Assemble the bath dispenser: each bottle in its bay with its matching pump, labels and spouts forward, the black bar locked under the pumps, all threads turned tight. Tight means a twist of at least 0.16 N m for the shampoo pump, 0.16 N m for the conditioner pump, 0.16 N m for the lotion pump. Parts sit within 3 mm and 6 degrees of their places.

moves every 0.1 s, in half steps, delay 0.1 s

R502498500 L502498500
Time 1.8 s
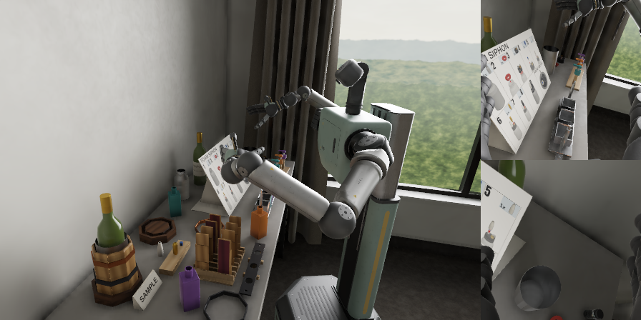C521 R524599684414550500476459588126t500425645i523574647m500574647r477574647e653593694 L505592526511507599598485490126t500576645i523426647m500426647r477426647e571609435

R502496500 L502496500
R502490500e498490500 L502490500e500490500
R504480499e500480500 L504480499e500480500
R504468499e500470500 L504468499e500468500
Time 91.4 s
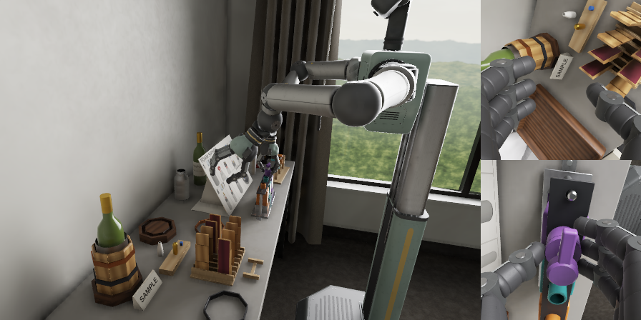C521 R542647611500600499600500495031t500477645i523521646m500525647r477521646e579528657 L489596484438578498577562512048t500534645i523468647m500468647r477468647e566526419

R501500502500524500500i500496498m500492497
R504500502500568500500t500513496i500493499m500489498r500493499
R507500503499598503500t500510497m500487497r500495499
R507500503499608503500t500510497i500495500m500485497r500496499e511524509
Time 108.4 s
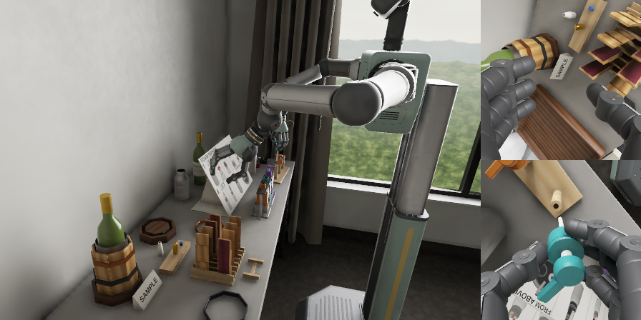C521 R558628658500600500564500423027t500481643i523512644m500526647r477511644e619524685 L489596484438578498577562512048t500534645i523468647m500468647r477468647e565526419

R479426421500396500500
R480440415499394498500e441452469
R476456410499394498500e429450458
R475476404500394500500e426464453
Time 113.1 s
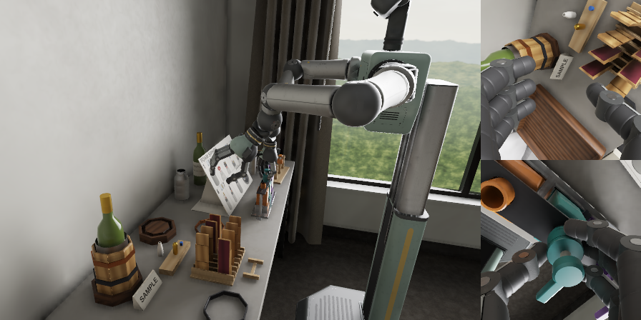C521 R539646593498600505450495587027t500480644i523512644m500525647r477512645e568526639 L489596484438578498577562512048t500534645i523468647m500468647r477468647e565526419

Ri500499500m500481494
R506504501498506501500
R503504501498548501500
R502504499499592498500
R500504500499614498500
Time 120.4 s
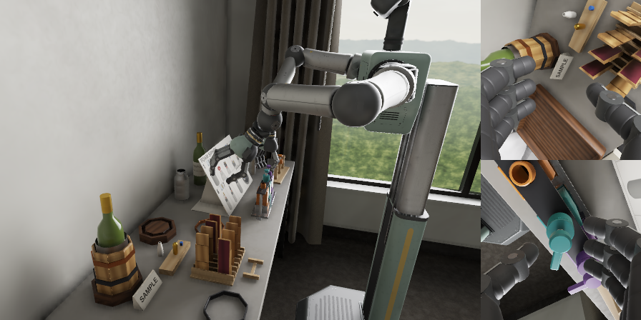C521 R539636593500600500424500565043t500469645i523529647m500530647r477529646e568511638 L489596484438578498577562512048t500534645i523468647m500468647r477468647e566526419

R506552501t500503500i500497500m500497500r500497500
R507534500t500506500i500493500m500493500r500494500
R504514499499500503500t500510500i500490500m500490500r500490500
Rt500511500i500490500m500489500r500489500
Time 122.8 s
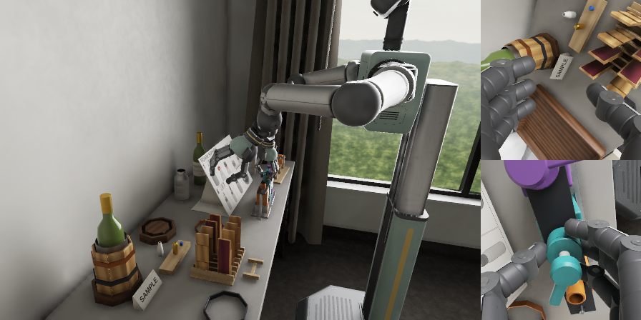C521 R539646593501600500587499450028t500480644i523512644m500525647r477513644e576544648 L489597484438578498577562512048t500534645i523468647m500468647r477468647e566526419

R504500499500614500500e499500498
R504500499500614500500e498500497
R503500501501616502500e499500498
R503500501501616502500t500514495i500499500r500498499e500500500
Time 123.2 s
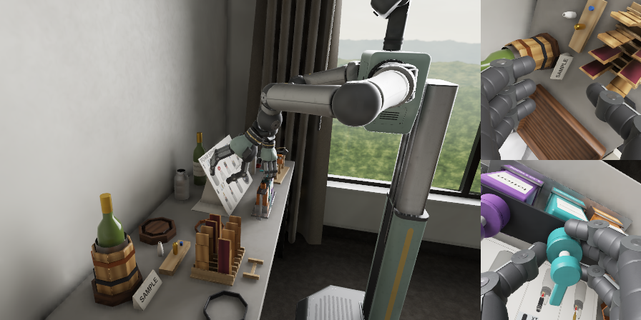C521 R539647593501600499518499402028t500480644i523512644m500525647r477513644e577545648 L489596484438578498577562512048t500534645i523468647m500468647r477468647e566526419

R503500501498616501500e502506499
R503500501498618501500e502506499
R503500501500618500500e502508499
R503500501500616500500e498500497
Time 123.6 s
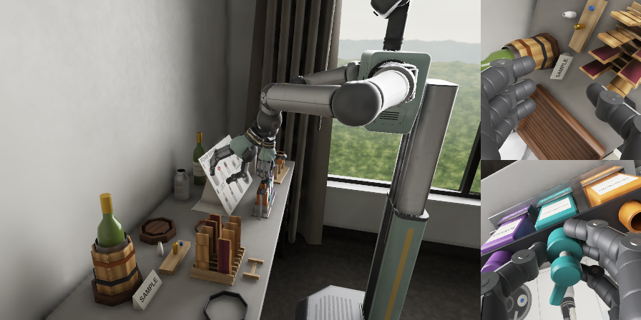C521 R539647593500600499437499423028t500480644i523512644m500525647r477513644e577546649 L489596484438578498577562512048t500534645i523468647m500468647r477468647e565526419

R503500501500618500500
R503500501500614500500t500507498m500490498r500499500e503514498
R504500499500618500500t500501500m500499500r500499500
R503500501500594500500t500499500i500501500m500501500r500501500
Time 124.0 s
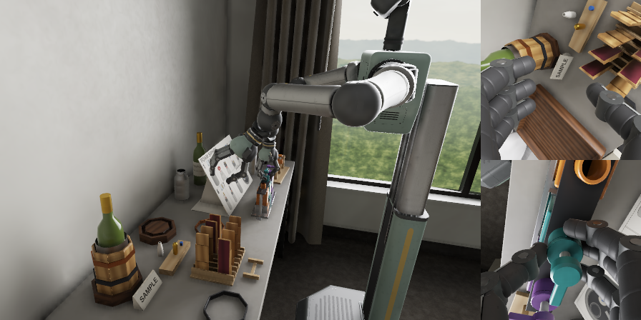C521 R539647593500600499400500498028t500480644i523512644m500525647r477513644e578548649 L489596484438578498577562512048t500534645i523468647m500468647r477468647e565526419

R504500502500552500500
Rt500499500i500502500r500502500
Rt500499500i500502500m500501500r500502500
Rt500495499i500505500m500504499r500505500
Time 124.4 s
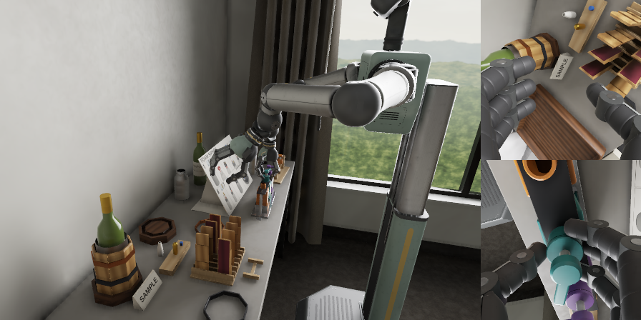C521 R539647593500600500409500541031t500478644i523512644m500527647r477514644e579551649 L489596484438578498577562512048t500534645i523468647m500468647r477468647e565526419

Rt500490500i500513502m500508500r500512502
Ri500514502m500506499r500513502
Rt500494501i500512502m500502500
R501496502m500498500r500506501
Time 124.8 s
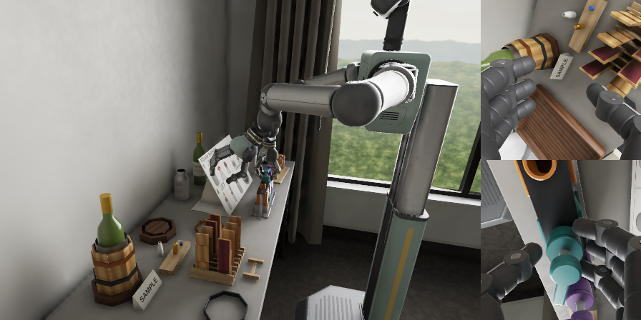C521 R539647593500600500409500541044t500472644i523522645m500533647r477523645e579551649 L489596484438578498577562512048t500534645i523468647m500468647r477468647e565526419

R498478501m500497500e490476499
R497456502m500497500e483454499
R497444502501492502500r500501500e482442502
R501446502500478500500r500501500e484440501
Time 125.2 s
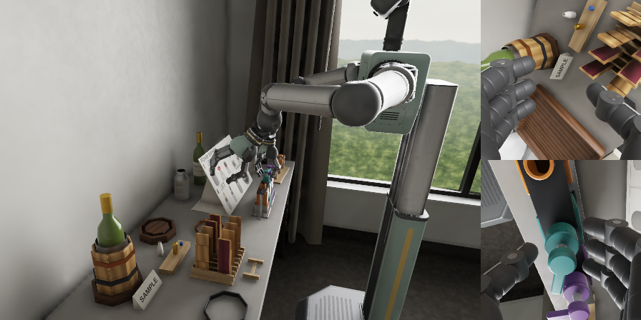C521 R539642593500600500409500540045t500469645i523528646m500531647r477528646e577546650 L489596484438578498577562512048t500534645i523468647m500468647r477468647e565526419

R503464501502444499500m500499500e489456498
R501484502502410499500e491472494
R502498503502394499500e491476494
R501500502500388500500i500501501
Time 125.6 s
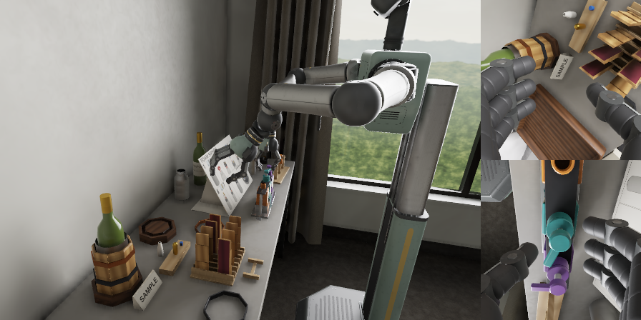C521 R538635593500600500400500502044t500469645i523529646m500530647r477529646e575536650 L489596484438578498577562512048t500534645i523468647m500468647r477468647e565526419

R503498501500386500500
R503496501502386499500e492474491
R503498501502388499500
R503498501500388500500
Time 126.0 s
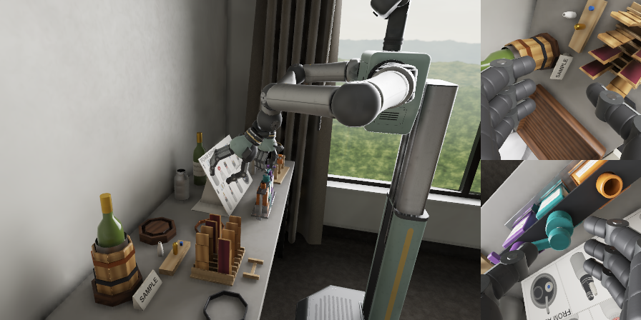C521 R538635593500600500431500428044t500469645i523530647m500530647r477529646e574531649 L489596484438578498577562512048t500534645i523468647m500468647r477468647e565526419

R503500501500390500500
R502498503502388499500
R502498503502386499500
R501498502500386500500
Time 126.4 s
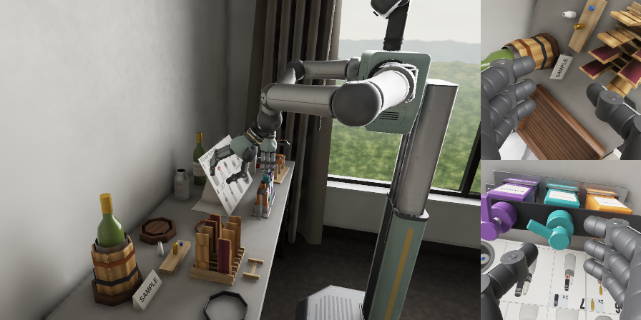C521 R538635593500600500507500400044t500469645i523530647m500530647r477529646e572526647 L489596484438578498577562512048t500534645i523468647m500468647r477468647e565526419

R503498501500388500500e491470487
R503498501500388500500
R503498501502386499500
R503500501502390499500
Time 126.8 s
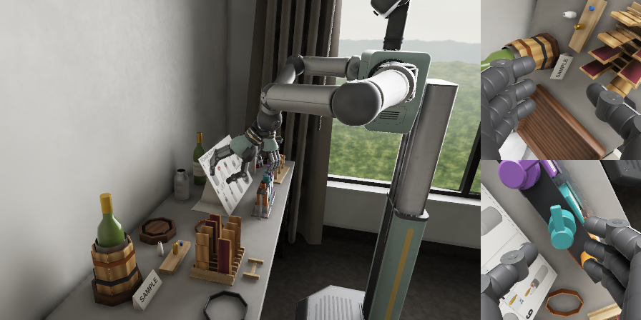C521 R538635593500600500579500439044t500469645i523530647m500530647r477529646e571520645 L489596484438578498577562512048t500534645i523468647m500468647r477468647e565525419

R501498502501388502500e492468481
R504498502500390500500e497484492
R502498503500388500500
R502498503500388500500e497498492
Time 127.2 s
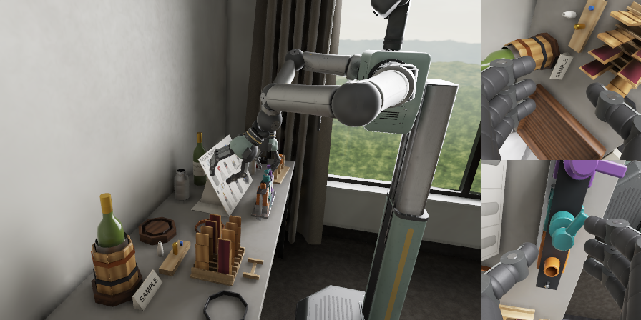C521 R538635593500600500599500517044t500469645i523530647m500530647r477529646e569515642 L489597484438578498577562512048t500534645i523468647m500468647r477468647e565526419

R501498502503390501500e499504498
R503500501502390499500e498504497
R503498501502390499500e498504497
R503498501500388500500e500504500
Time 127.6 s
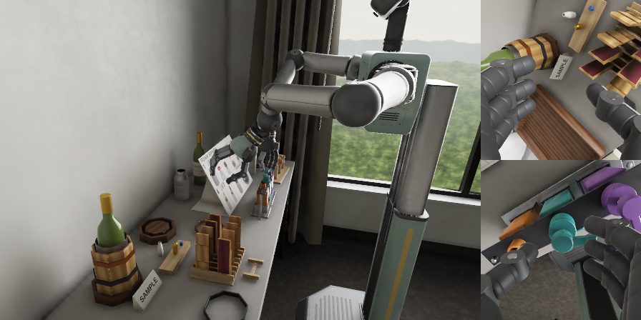C521 R538635593500600500554500584044t500469645i523530647m500530647r477529646e569515641 L489596484438578498577562512048t500534645i523468647m500468647r477468647e565526419

R504500502500390500500e500502500
R504498502500388500500e500506500
R503498501500388500500e498498497
R504502502502390499500
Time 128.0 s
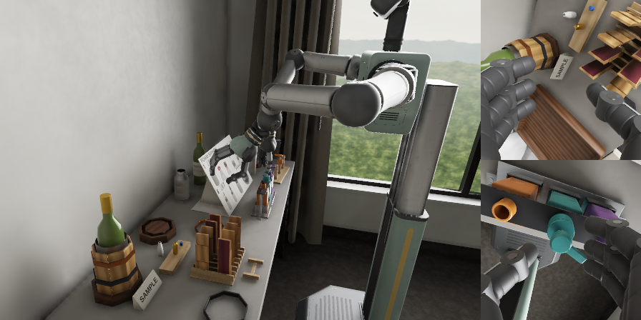C521 R538635593500600500475500597044t500469645i523530647m500530647r477529646e569515641 L489596484438578498577562512048t500534645i523468647m500468647r477468647e565526419

R501510502501414502500
R503524501500442500500
R503542501500470500500
R504554499500490500500t500501500i500498500m500498500r500499500
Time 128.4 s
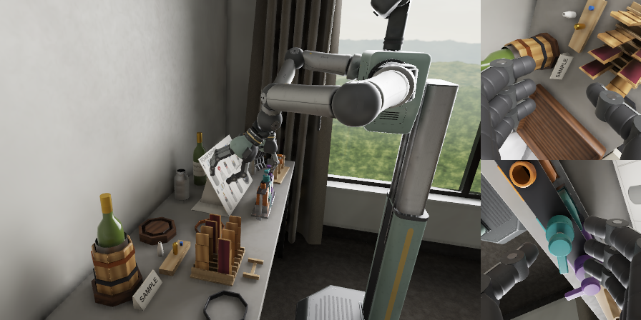C521 R538638593500600500422500562044t500469645i523530647m500530647r477529646e568513638 L489596484438578498577562512048t500534645i523468647m500468647r477468647e565526419

R506544501t500505500i500494500m500495500r500495500
R507524500t500508500i500491500m500492500r500492500
Rt500511500i500489500m500490500r500490500
R504500499t500507500i500494500m500495500r500495500
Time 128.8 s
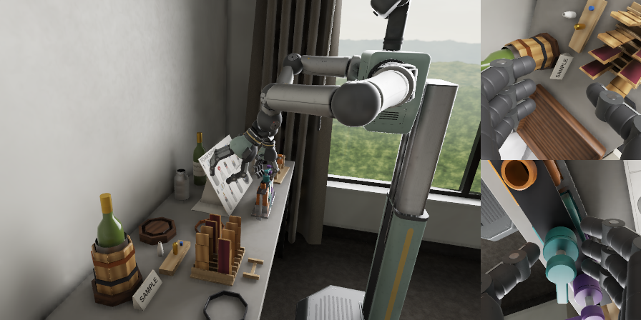C521 R539647593500600500419500558036t500472645i523525647m500526647r477526646e567520636 L489596484438578498577562512048t500534645i523468647m500468647r477468647e565526419

Rt500499500i500494500m500501500r500495500
Rt500503499i500498499m500497499r500499500
R501500502500506500500t500509497i500496498m500492498r500497499
R501500502498544501500t500516494i500493497m500489497r500494498
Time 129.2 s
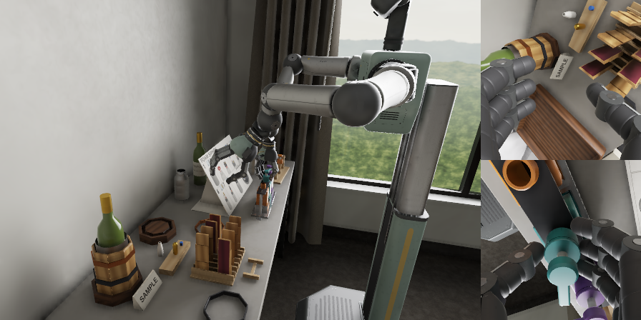C521 R539647593500600500419500559032t500475645i523518647m500525647r477519646e567520636 L489596484438578498577562512048t500534645i523468647m500468647r477468647e565526419

R501500502498588501500t500518494i500493498m500488497r500493498
R502500503498610501500m500487496r500494498e517552532
R502500503498614501500i500497499m500484496
R503500505498616501500i500498499m500482495r500496499
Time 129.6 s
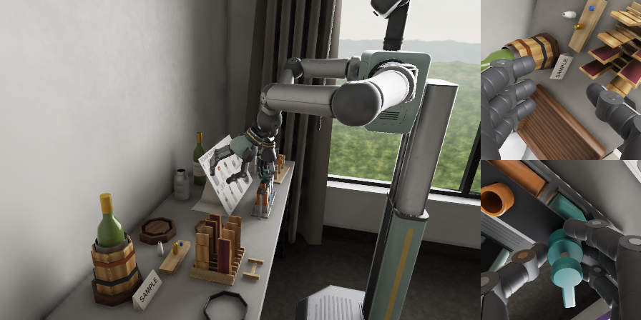C521 R539647592500600500461500592028t500481644i523511644m500526647r477515645e569526641 L489596484438578498577562512048t500534645i523468647m500468647r477468647e565526419

R502500503500616500500
R502500503497616499500i500499500
R502500503497616499500
R503502505498618501500
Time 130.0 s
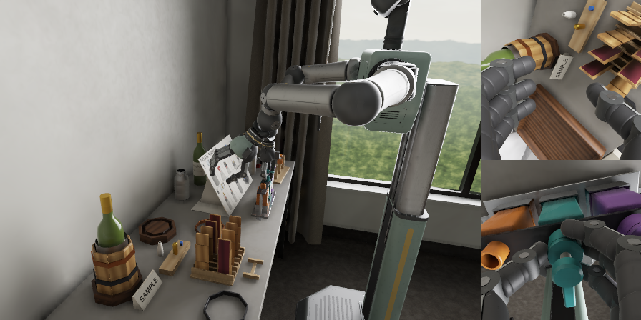C521 R538647593500600500544500590028t500481644i523509644m500526647r477514645e572534645 L489597484438578498577562512048t500534645i523468647m500468647r477468647e566525419

R505502504498618501500
R507500503498616501500t500513495e506520506
R506502501498618501500
R504502499498616501500
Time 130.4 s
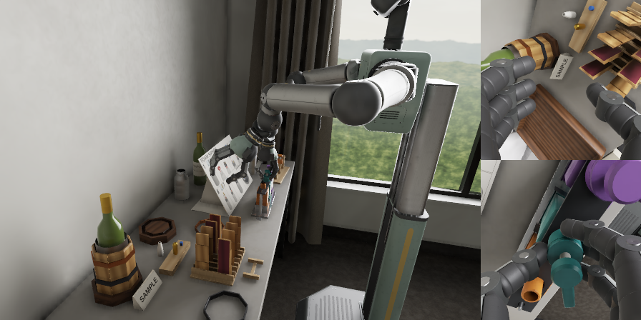C521 R538647594500600500597500524028t500480644i523509644m500526647r477514645e575540648 L489596484438578498577562512048t500534645i523468647m500468647r477468647e565526419

R506500501498616501500t500512495r500498499
R506500501498618501500i500501500
R506502501498618501500e506520498
R504502499498618501500e499506496
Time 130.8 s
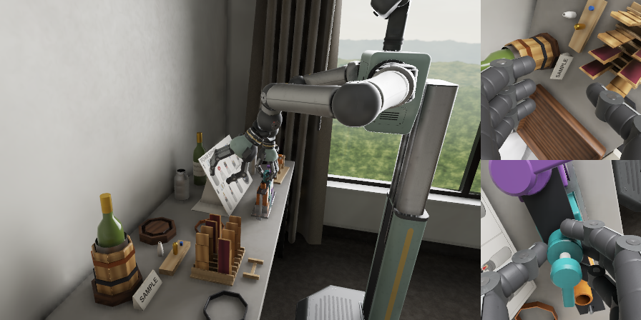C521 R539647594500600500581500442028t500480644i523509644m500525647r477514645e577547649 L489596484438578498577562512048t500534645i523468647m500468647r477468647e566526419

R504500499498616501500e495494496
R504500499500616500500e497500495
R503502498500616500500t500514495i500499500r500497499e497500495
R503500498498616501500e497502495
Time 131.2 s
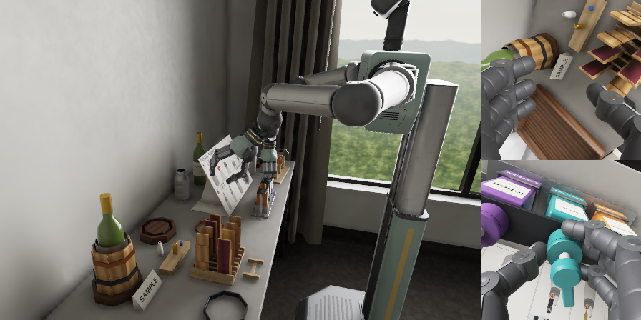C521 R539647594500600500508500400028t500480644i523510644m500525647r477514645e577547649 L489596484438578498577562512048t500534645i523468647m500468647r477468647e566526419

R504500499498616501500e497500495
R503500501500618500500e497500495
R502500499500616500500e496500493
R502500499498618501500e497502495
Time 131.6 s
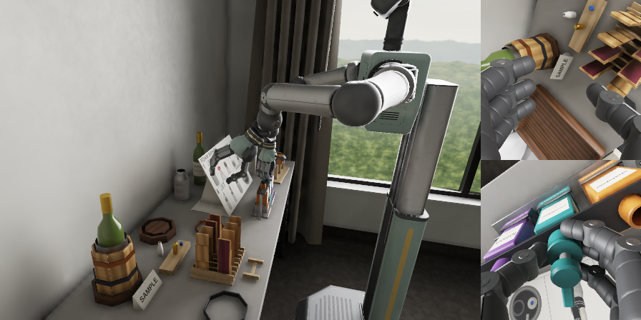C521 R539648593500600500429500430028t500480644i523509644m500525647r477514645e577547649 L489596484438578498577562512048t500534645i523468647m500468647r477468647e565526419

R500500500498616501500t500511496m500486496r500498499e497500495
R501500502500618500500t500504499m500495499r500499500
R503500501500610500500t500499500m500500501r500501500
R503500501500574500500i500501500m500501500e502512496
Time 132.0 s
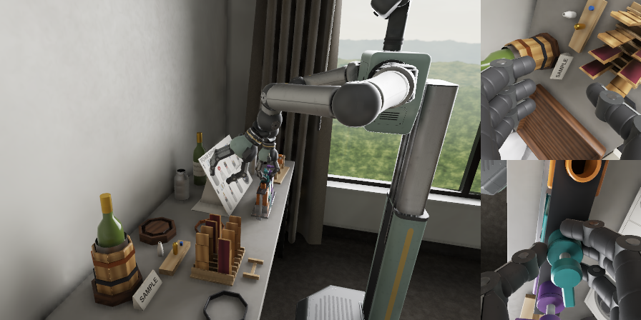C521 R539648593500600500400500509028t500480644i523509644m500526647r477514645e577548648 L489596484438578498577562512048t500534645i523468647m500468647r477468647e565526419

R502500503500530500500t500499500i500502500r500501500
Rt500499500m500500499r500502500
R503500501t500497500i500504500m500502499r500503500
Rt500493500i500510502m500506500r500509501
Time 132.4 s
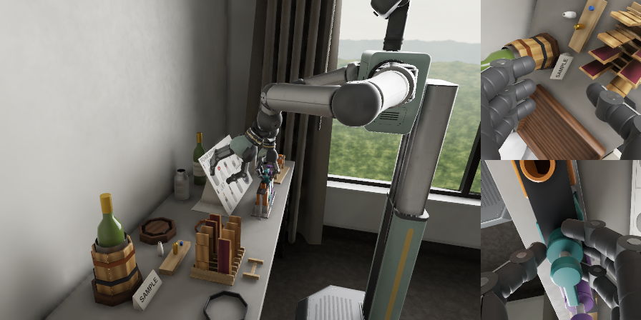C521 R539648593500600500409500541032t500478644i523510644m500528647r477515645e578549648 L489596484438578498577562512048t500534645i523468647m500468647r477468647e565526419

Rt500489500i500516502m500507500r500512501
Rt500492500i500515502m500504500r500511501
R502498499t500496500i500511501m500501499r500507501
Ri500506501m500498500
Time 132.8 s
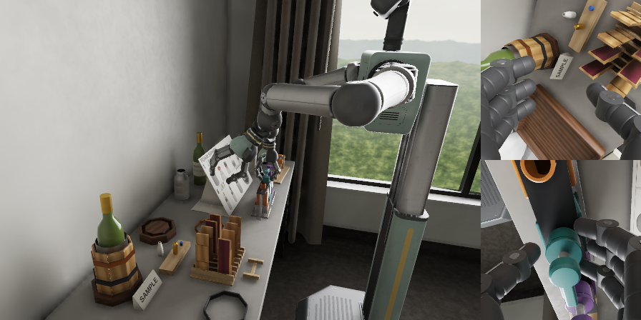C521 R539648593500600500409500541046t500470645i523523646m500533647r477526646e578550648 L489596484438578498577562512048t500534645i523468647m500468647r477468647e565526419

Rm500497500
Rm500497500r500501500
hold
R502488503
R501464504
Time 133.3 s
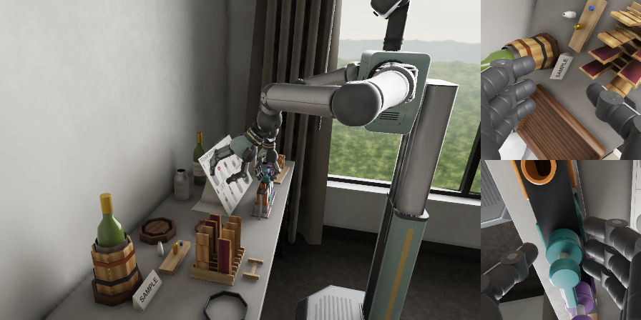C521 R539648592500600500409500541044t500469645i523529647m500530647r477529646e578550648 L489596484438578498577562512048t500534645i523468647m500468647r477468647e565526419

R499446506498496501500e494464509
R501444504500486500500e492456510
R502456503500464500500
R504476502500430500500
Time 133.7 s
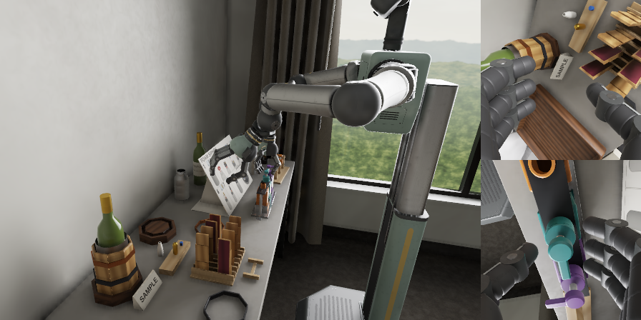C521 R538639593500600500407500536044t500469645i523529647m500530647r477529646e577543650 L489596484438578498577562512048t500534645i523468647m500468647r477468647e565526419

R501490502502404499500
R503498501502396499500
R503498501500396500500e491476494
R504500502500396500500
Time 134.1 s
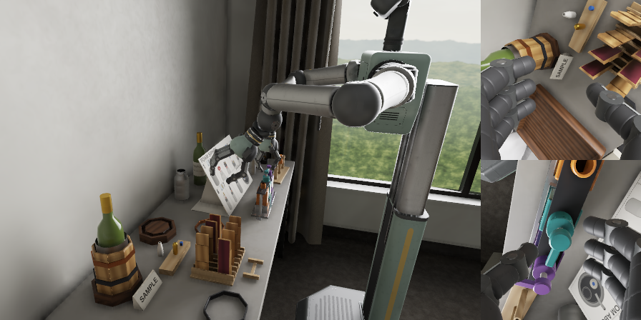C521 R538636593500600500404500474044t500469645i523529647m500530647r477529646e576539650 L489596484438578498577562512048t500534645i523468647m500468647r477468647e565526419

R501498502501394502500
R501498502503394501500
R503498501502396499500e491476489
R504500502502394499500
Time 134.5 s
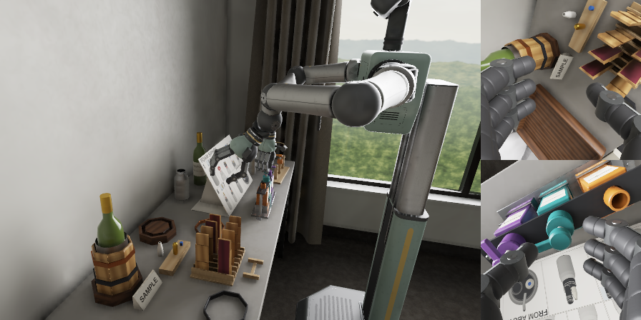C521 R538636593499600500449500414044t500469645i523529647m500530647r477529646e574534649 L489596484438578498577562512048t500534645i523468647m500468647r477468647e565526419

R501498502500396500500
R503498501500396500500e493476493
R501504502500406500500
R502518503500430500500
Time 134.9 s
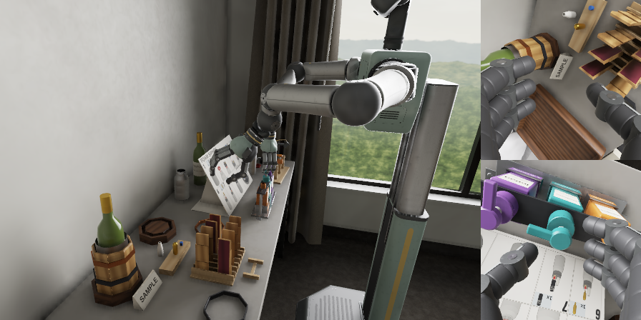C521 R538636593500600500525500403044t500469645i523529647m500530647r477529646e573528648 L489597484438578498577562512048t500534645i523468647m500468647r477468647e565526419

R501534502500458500500
R502550503
R501550504500496500500t500503500i500497500m500497500r500497500e494528484
R501532504t500506500i500493500m500493500r500494500e494514487
